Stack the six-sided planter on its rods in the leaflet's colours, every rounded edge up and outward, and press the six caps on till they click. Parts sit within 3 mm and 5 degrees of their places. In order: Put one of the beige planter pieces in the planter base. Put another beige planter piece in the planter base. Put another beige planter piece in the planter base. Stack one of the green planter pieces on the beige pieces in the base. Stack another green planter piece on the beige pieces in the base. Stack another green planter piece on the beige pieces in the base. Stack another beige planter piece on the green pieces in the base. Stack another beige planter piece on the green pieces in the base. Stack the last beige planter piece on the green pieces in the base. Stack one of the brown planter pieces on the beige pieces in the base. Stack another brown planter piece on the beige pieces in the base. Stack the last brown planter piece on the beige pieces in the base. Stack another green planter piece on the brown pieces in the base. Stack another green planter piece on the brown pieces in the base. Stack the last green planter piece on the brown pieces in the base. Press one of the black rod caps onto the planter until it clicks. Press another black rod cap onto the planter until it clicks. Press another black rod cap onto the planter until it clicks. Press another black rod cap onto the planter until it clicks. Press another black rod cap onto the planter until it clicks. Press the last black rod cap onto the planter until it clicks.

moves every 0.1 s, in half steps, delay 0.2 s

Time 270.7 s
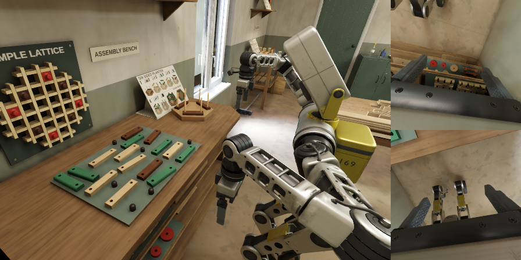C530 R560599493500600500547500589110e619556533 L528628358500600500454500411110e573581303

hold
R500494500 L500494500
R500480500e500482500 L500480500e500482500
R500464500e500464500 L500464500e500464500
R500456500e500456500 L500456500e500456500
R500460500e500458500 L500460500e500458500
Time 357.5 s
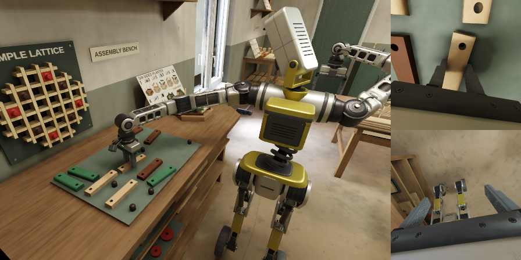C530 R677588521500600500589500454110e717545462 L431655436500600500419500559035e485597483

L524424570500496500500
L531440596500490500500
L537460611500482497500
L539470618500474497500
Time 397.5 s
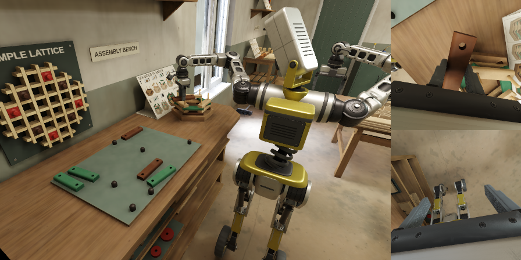C530 R677588521500600500589500454110e717545462 L485613545500600499462500593035e556559561

L558498572501530498500
L540500550501518498500
L520500523
L505500507
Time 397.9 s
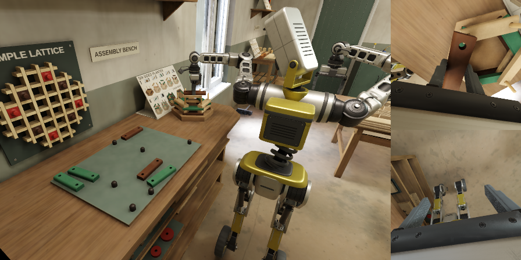C530 R677588521500600500589500454110e717545462 L500612564500600499492501600035e572560560

L500500500500500500500
hold
L497502500
L481512498
L467522497
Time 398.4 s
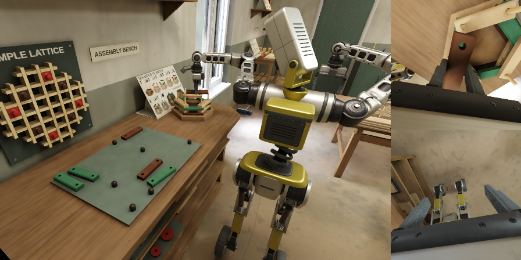C530 R677588521500600500589500454110e717545462 L503612567500600499495501600035e575560559

L470526499
L483522499
L494518498
L498516499
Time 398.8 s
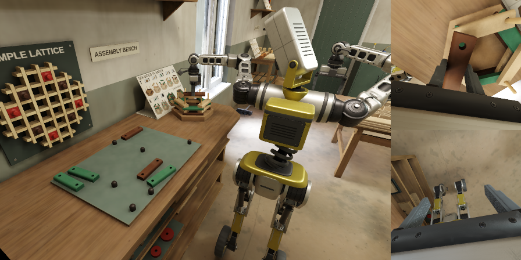C530 R677588521500600500589500454110e717545462 L498616567500600499495501600035e570561561

L500514500
L500512500
L500508500
hold
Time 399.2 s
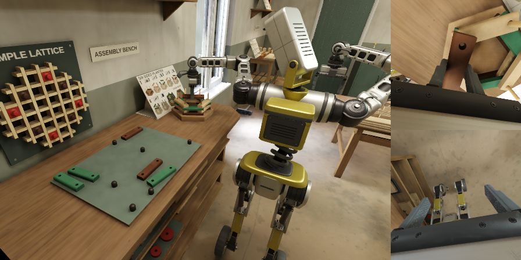C530 R677588521500600500589500454110e717545462 L497620566500600499495501600035e569563562

hold
hold
L500516500
L500532500
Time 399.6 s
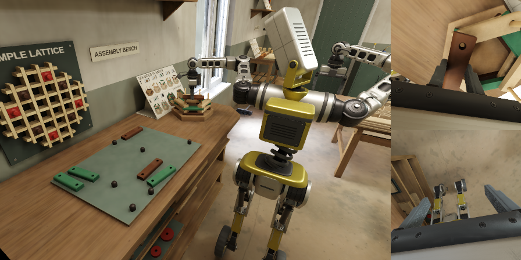C530 R677588521500600500589500454110e717545462 L497621566500600499495501600035e569564562

L500538500
L500536500
L500528500
L500518500500500500513
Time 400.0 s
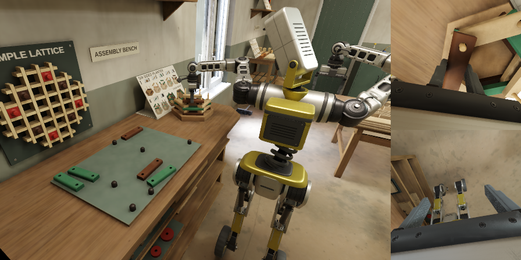C530 R677588521500600500589500454110e717545462 L497628566500600499495501600035e569566562

hold
hold
L500500500
hold
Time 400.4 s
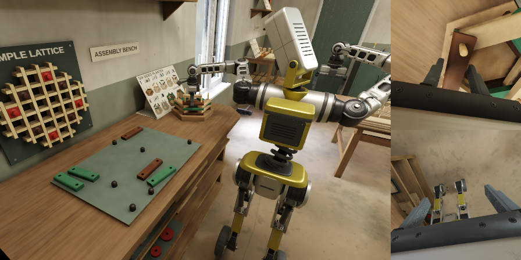C530 R677588521500600500589500454110e717545462 L497631567500600499495501600048e568568563

hold
L500470500
L498438496
L493422477500498500500
L484424449500494500500
L474456418500488500500
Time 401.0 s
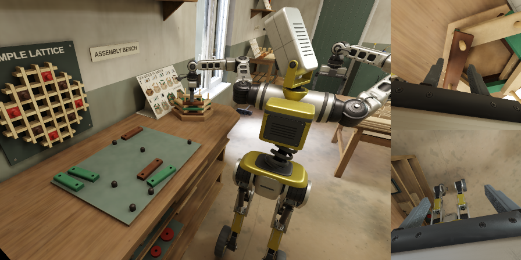C530 R677588521500600500589500454110e717545462 L496622566500600499495500600048e569565562

L465492393500482500500
L463514383500478500500
L463522383498476499500
L464526385498474499500
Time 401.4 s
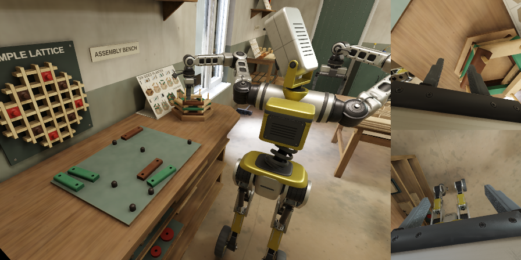C530 R677588521500600500589500454110e717545462 L490615546500600500484500599048e563559561

L464526385499474502500
L463528383499472502500
L463528383500470500500
L464528385500470500500
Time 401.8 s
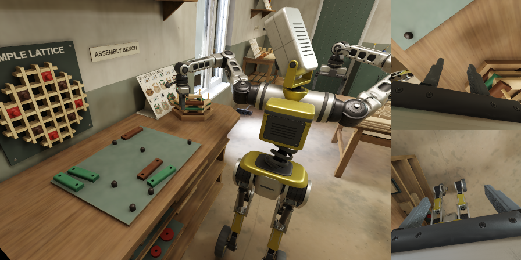C530 R677588521500600500589500454110e717545462 L482620520500600500465500594048e546558560

L464526385499470502500
L463526386499470502500
L463526386499470502500
L464528385499470502500
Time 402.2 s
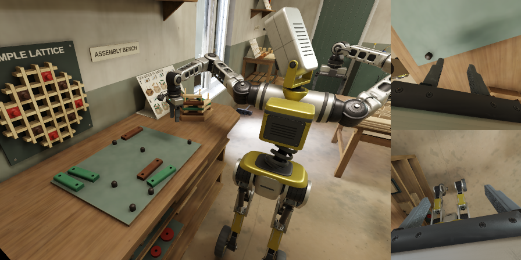C530 R677588521500600500589500454110e717545462 L474627495500600500444500583048e522561552

L464528385500470500500
L463526386500472500500
L461526385499474502500
L464528385499474502500
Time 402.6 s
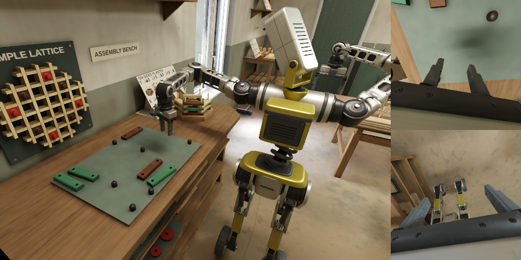C530 R677588521500600500589500454110e717545462 L466633469501600500427500568048e501571536

L464528385500474500500
L463526389499478502500
L465522396499482502500
L472518419500486503500
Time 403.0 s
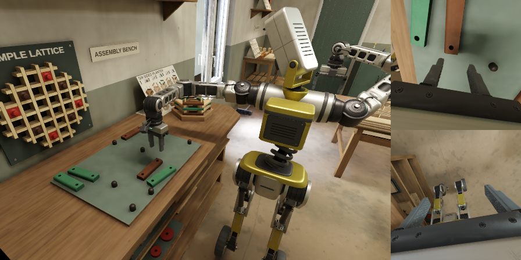C530 R677588521500600500589500454110e717545462 L459639443501600500415501553048e487587513

L482512445500490503500
L490506474
hold
L497498500
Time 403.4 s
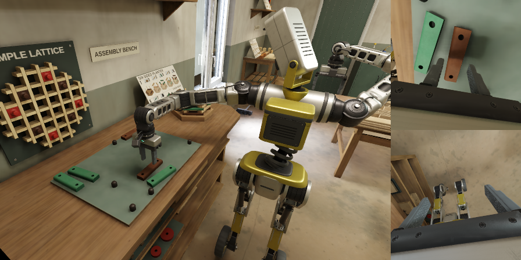C530 R677588521500600500589500454110e717545462 L454642428501600500410501545048e485595493

hold
L500504500
L500522500
L500538500
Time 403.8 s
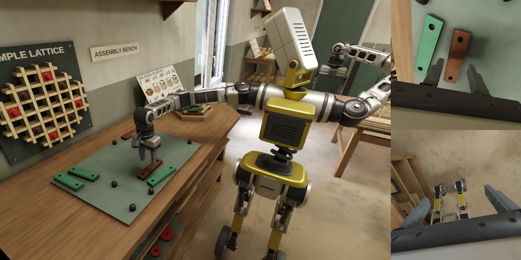C530 R677588521500600500589500454110e717545462 L453642427500600500411500545048e485595492

L500546500
L500544500
L500534500
L500522500
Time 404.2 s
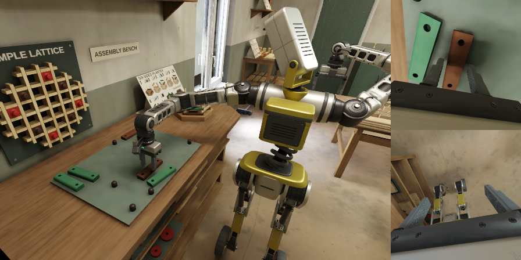C530 R677588521500600500589500454110e717545462 L454651427500600500411500545048e485597492

L500512500
hold
hold
hold
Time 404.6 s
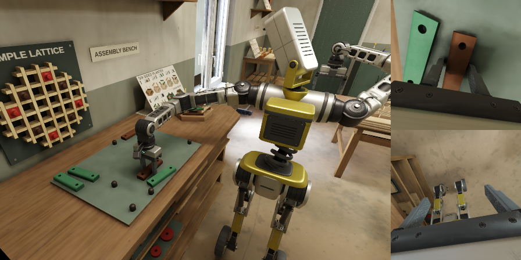C530 R677588521500600500589500454110e717545462 L454655427500600500411500545048e486598492

L500500500500500500478
hold
hold
hold
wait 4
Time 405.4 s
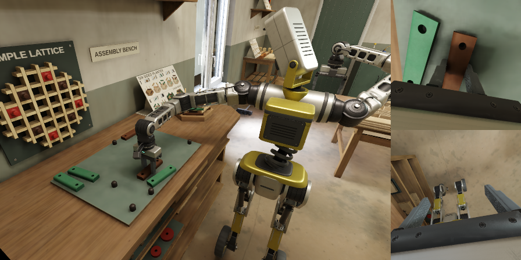C530 R677588521500600500589500454110e717545462 L454655427500600500411500545035e486598492

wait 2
L500470500
L501440506
L504424534500504500500
L509424566500508500500
L512438594498524499500
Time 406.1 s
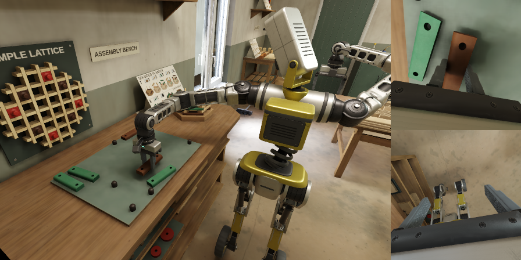C530 R677588521500600500589500454110e717545462 L454646428500600500411500545035e485596493

L516458612500540497500
L516470618501552498500
L518472619501558498500
L518472619501562498500
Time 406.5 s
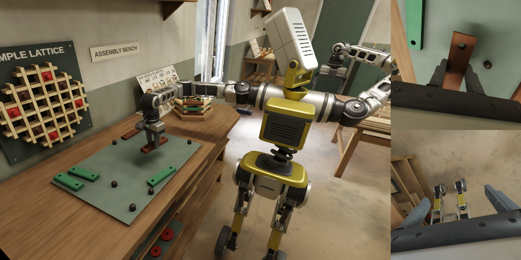C530 R677588521500600500589500454110e717545462 L456634450500600499423500564035e487587512

L517472621500566500500
L517472621500570500500
L516472618498572499500
L515472616498574499500
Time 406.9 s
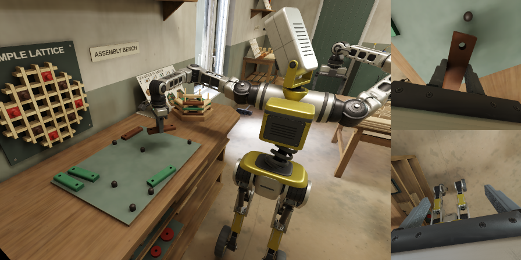C530 R677588521500600500589500454110e717545462 L460628476499600500462500592035e499573534

L516472615501574498500
L517474613501574498500
L516474612501574498500
L514474614501576498500
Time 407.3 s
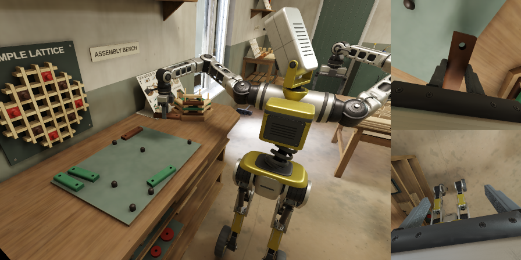C530 R677588521500600500589500454110e717545462 L464622502500600499518501598035e516562548

L514474614502576501500
L516474612502574501500
L514474614501574498500
L515478616501574498500e541492510
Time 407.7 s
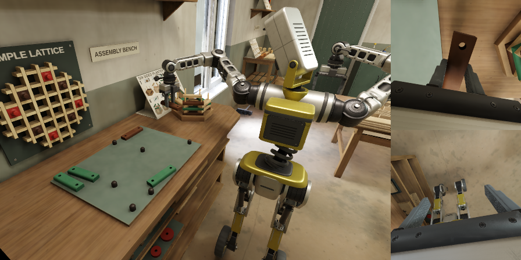C530 R677588521500600500589500454110e717545462 L467617527499600499569501572035e532556555

L517484621500572500500
L518490622500570500500
L517492621503568500500
L515496619503564500500
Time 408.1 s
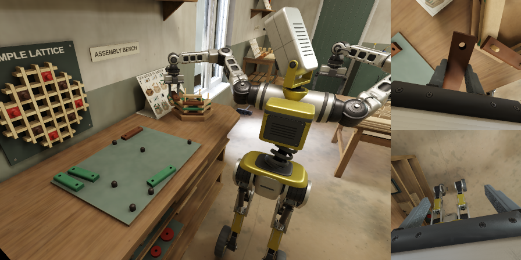C530 R677588521500600500589500454110e717545462 L470613553500600499597500524035e542554557

L515498619503560500500
L516500615500554500500
L514500608500546500500
L511500586503532500500
